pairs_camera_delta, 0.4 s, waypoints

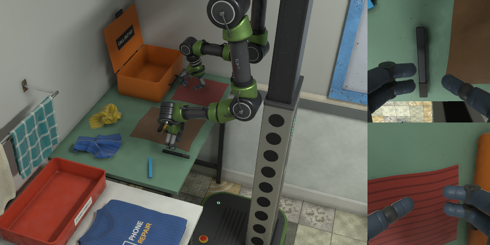R 30 -179 2408, -27 71 65, -90 -42 9, 33, tips 0 -26 129, 12 25 131, -12 25 130. L -38 99 2104, -2 80 60, 44 -54 72, 30, tips 0 24 130, 12 -23 130, -12 -23 131. Base. Camera 1401, 1 -80 -60

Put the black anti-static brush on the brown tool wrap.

R: position x=+0 y=+0 z=+0 grip=+1 thumb thumb_x=+0 thumb_y=+0 thumb_z=+0 index index_x=+0 index_y=+0 index_z=+0 middle middle_x=+0 middle_y=+0 middle_z=+0 | L: position x=+3 y=+19 z=-1 rotation rx=+0.0 ry=-4.0 rz=-3.9 grip=+1 thumb thumb_x=+0 thumb_y=+0 thumb_z=+0 index index_x=+0 index_y=+0 index_z=+0 middle middle_x=+0 middle_y=+0 middle_z=+0 | base forward=+0 left=+0 turn_left=+0.0
